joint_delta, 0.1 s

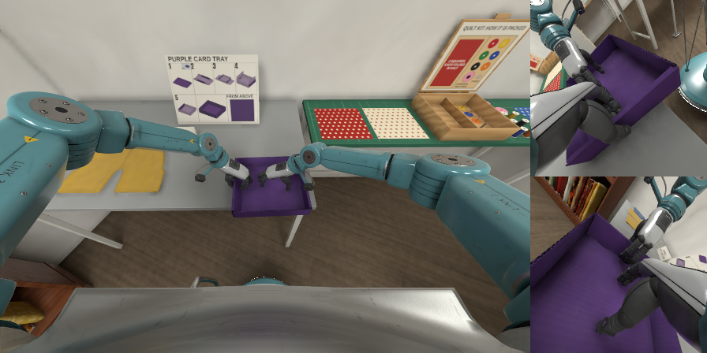R joints 68 24 -95 73 95 -35 -40, 486 -38 16, 1 2 -100, 22 98 2, 86, tips 15 -3 124, 21 97 126, 4 98 125. L joints 90 21 -131 73 -42 30 112, 482 105 23, 0 13 -99, -3 99 13, 19, tips 15 -31 124, 21 -64 124, 4 -65 125. Torso joints 356. Base. Head 0 55. Camera 122 0 601, 57 0 -82, 0 -100 0

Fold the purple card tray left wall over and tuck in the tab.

R487499502486508502480499t500500501i500499500m500499500 L497503500498500498499484t503469487i499517494m500510497 B500500500
